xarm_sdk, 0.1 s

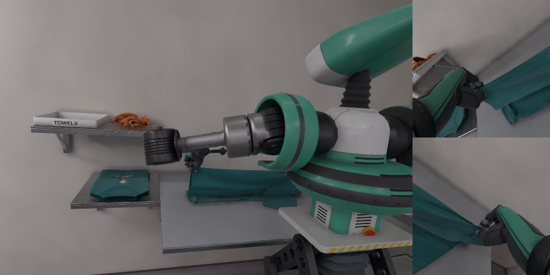R 540 -307 987, 30 1 -95, 95 -1 30, 1, tips 15 43 123, 16 59 126, 4 58 125, -12 52 121, -28 54 109. L 550 301 988, 31 0 -95, -95 1 -31, 0, tips 17 -43 122, 21 -59 125, 5 -57 125, -12 -52 122, -28 -54 109. Base. Camera -484 514 1354, 95 -23 -19, -22 -97 9
right.set_servo_cartesian([540.0, -307.2, 986.8, 162.5, -0.6, 89.7])
right.set_gripper_position(5)
right.move_thumb(15.3, 42.9, 122.8)
right.move_index(16.1, 59.2, 125.8)
right.move_middle(4.1, 57.7, 125.1)
right.move_ring(-12.1, 51.6, 121.4)
right.move_little(-27.7, 53.6, 109.5)
left.set_servo_cartesian([549.7, 301.1, 987.8, -161.7, 0.3, -90.2])
left.set_gripper_position(0)
left.move_thumb(17.0, -43.2, 122.0)
left.move_index(20.8, -58.5, 125.5)
left.move_middle(4.7, -57.3, 124.9)
left.move_ring(-12.1, -51.9, 122.0)
left.move_little(-28.0, -53.9, 109.5)
base.move(0.0, 0.0, 0.0)

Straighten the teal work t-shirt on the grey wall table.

right.set_servo_cartesian([561.3, -307.1, 1012.9, 162.9, -0.7, 89.6])
right.set_gripper_position(0)
right.move_thumb(19.6, 69.6, 108.4)
right.move_index(20.1, 39.1, 117.8)
right.move_middle(4.7, 48.8, 121.0)
right.move_ring(-12.5, 51.7, 121.3)
left.set_servo_cartesian([569.8, 301.4, 1013.8, -161.9, 0.3, -90.2])
left.move_thumb(18.7, -67.8, 108.7)
left.move_index(19.7, -39.5, 117.5)
left.move_middle(4.6, -49.2, 121.1)
left.move_ring(-12.1, -52.5, 121.8)
left.move_little(-27.9, -54.3, 109.5)
base.move(0.2, 0.0, 0.0)
